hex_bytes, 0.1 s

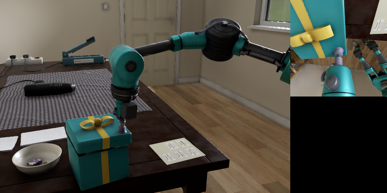R -62 309 639, -10 99 4, 84 6 54, 0. Camera 441, 0 32 95, 100 1 0

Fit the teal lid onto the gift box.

7FD7FF82A800800800FFF
